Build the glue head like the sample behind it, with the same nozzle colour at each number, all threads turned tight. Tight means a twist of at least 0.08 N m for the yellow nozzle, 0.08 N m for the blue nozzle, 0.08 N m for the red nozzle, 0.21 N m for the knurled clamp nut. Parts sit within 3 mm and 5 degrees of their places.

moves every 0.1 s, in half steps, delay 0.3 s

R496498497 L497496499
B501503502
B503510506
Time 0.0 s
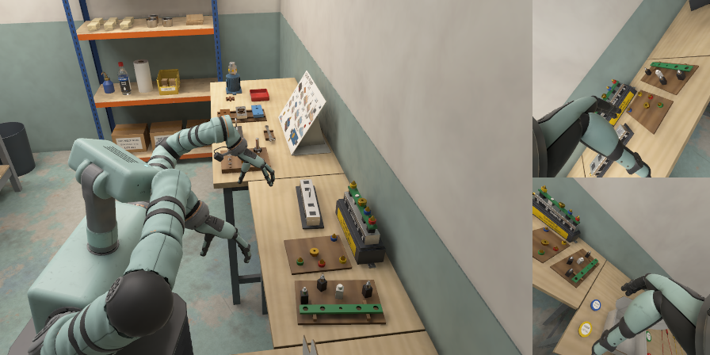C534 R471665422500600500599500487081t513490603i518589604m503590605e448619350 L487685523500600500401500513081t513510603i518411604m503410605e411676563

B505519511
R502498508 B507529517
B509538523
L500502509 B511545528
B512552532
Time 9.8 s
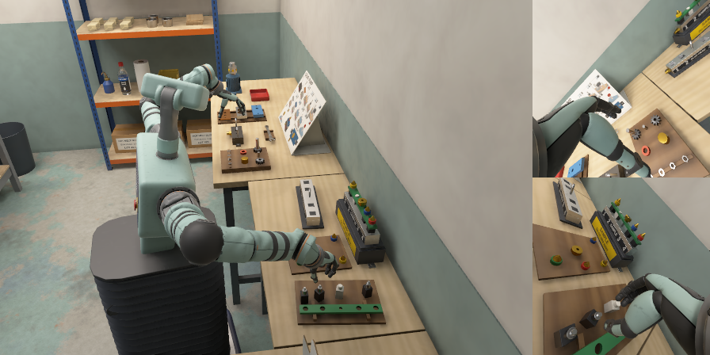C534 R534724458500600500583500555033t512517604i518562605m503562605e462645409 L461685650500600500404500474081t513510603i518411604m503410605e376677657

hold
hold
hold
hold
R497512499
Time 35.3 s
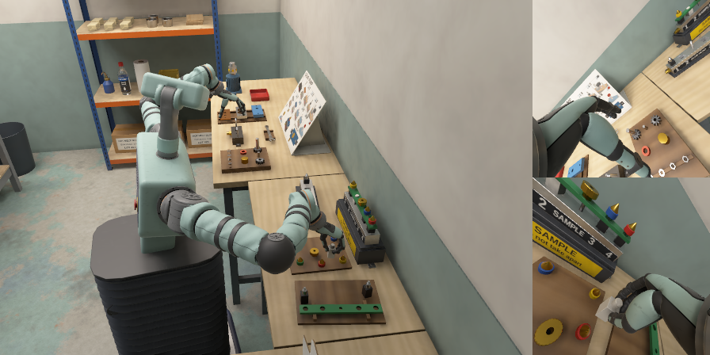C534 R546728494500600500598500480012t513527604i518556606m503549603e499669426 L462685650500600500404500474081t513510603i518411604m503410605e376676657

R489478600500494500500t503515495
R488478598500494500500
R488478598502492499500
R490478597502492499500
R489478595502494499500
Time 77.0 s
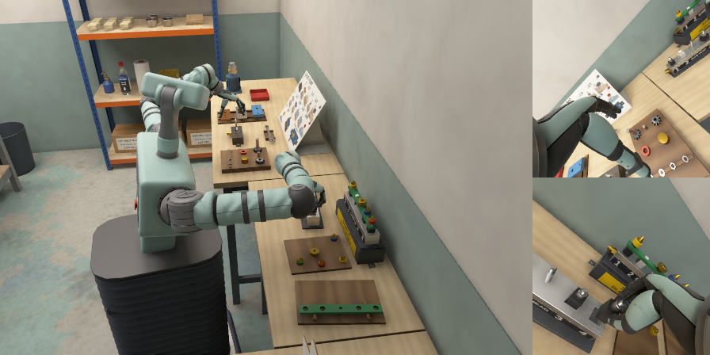C534 R539726547500600500599500487013t512525604i518553606m503547603e517669476 L461685650500600500404500474081t513510603i518411604m503410605e375676657

R493504499509492496500t504512496i499487495m500502501
R496502497509496496500t504511497i498488496m500502501
R496500497508500498500t504509498i499489497m500502501
R498500496508500498500
R498498496505500497500t503510497i499488496
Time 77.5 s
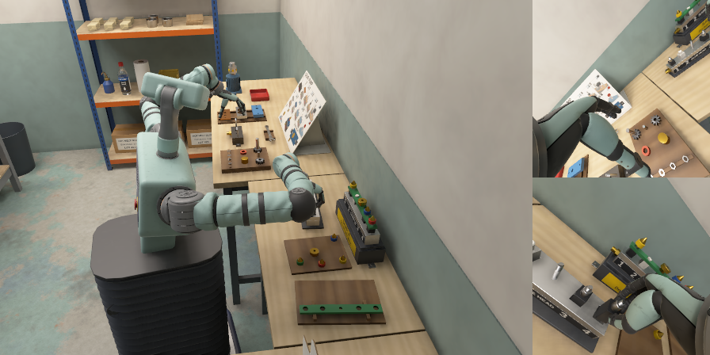C534 R538727547502600504600498492013t512526604i518554606m503548603e517672473 L461685650500600500404500474081t513510603i518411604m503410605e375676657

Ri499489496
Rt502509498i499490497
hold
Rt502512496i499488496m500499499
hold
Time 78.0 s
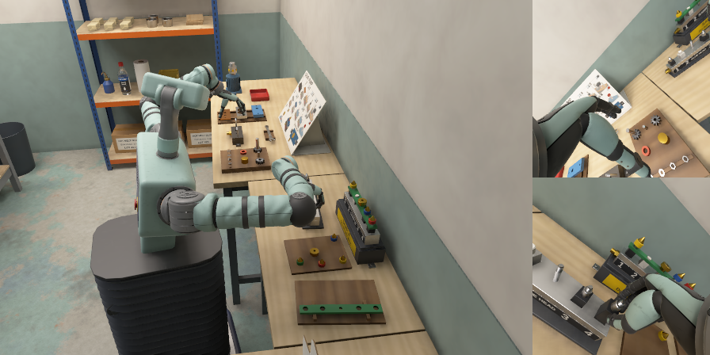C534 R538728547504600509600497493015t513524604i518553606m503549604e517673471 L461685650500600500404500474081t513510603i518411604m503410605e375676657

Rt502512497
R497496499498498496500t502514496i500487495
R497496499496498495500t503518495i500484495m501499500
R497496499495500494500t503518494i499485494
R497496499495500494500
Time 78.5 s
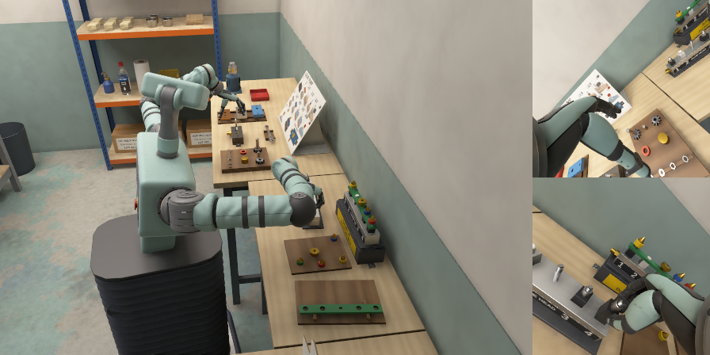C534 R538728547504600509600497493014t513524604i517553606m503549604e517673471 L461685650500600500404500474081t513510603i518411604m503410605e375676657

R497496499495500494500t503515495i499486495
R498496496497500493500t503514496
R498496496498500496500t503513496i500486496
hold
Rt503512496i498487495m499500500
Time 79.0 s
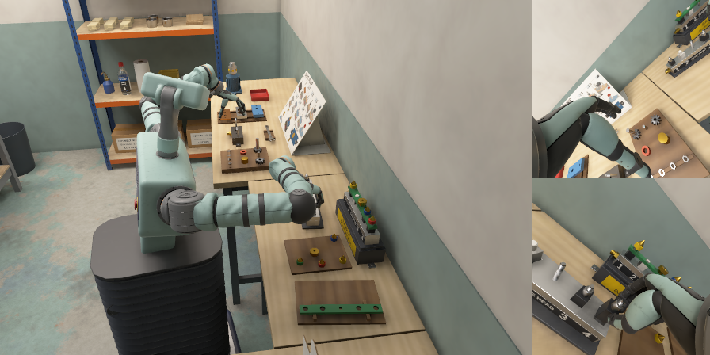C534 R538728548509599504599491494013t513525604i517554606m504549604e517672474 L461685650500600500404500474081t513510603i518411604m503410605e375676657

Rt503511497i498488496m500501501
Rt503510497
Rt503511497
Rm500501500
R497496499498504496500t502511497
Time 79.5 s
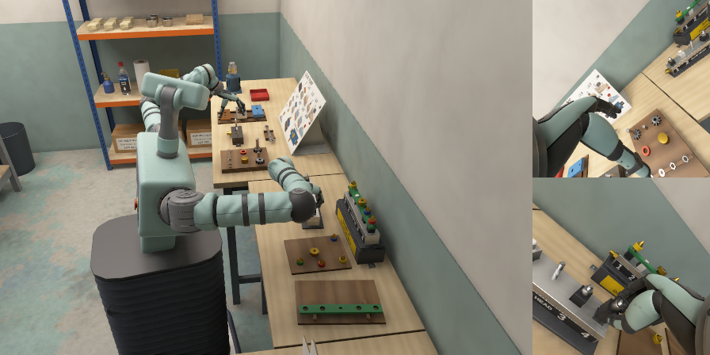C534 R538728547511599503599489494014t513525604i518554606m503549604e517672474 L461685650500600500404500474081t513510603i518411604m503410605e376676657

R497496499497508493500
R496496497497506493500
R496494497497502493500
R496496497498500492500t502513497i499487496
R497498499499500494500
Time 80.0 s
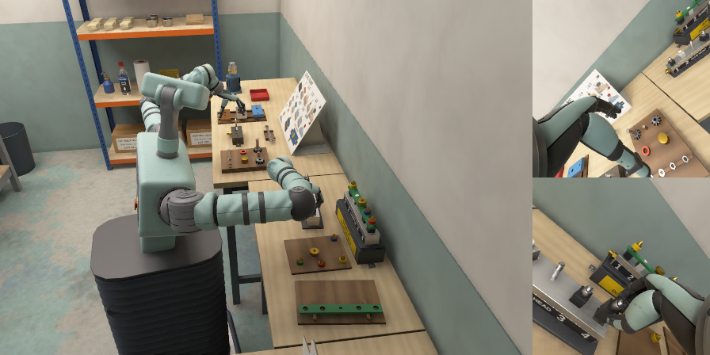C534 R538728548513599502599487491014t513525604i518554606m504549604e517671476 L461685650500600500404500474081t513510603i518411604m503410605e375676657

R499496498498500496500
Rt502512497i500488496
Rt502510497i500489496
Rt501508498i500490497
Rt501507498i499491497m500501501
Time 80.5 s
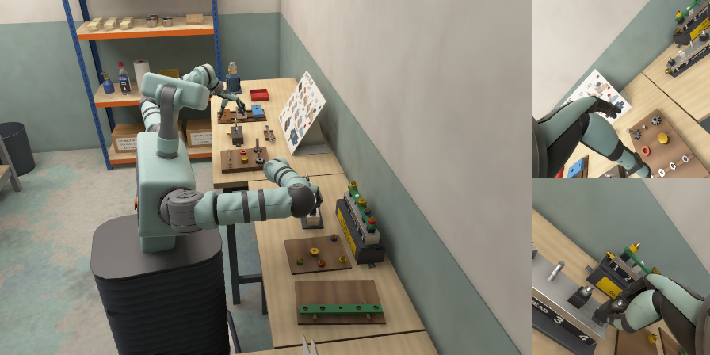C534 R537727548519598499598481491014t513525605i517554606m504549604e517670478 L461685650500600500404500474081t513510603i518411604m503410605e376676657

Rt502508498
Rm500501500
R496498497i500490497
R496500497
R496502497t502510497
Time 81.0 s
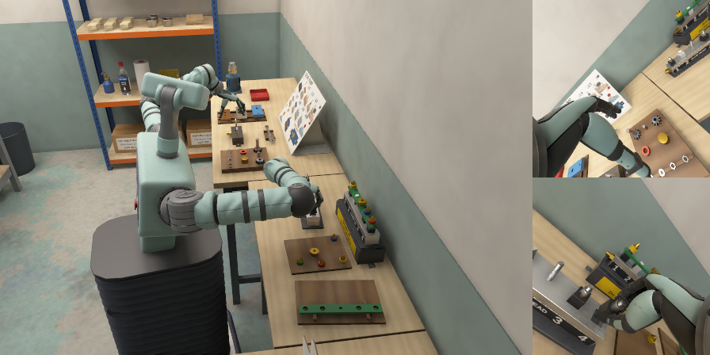C534 R537727548519598499598481491015t513524605i518554606m504550605e517670478 L461685650500600500404500474081t513510603i518411604m503410605e376676657

R497502499t502512497i499489497m500499500
R499502498i498489496
R498504496t502513496i498487496m500498499
R498506496i499488496
R499506498t502512497i500489497m500499500
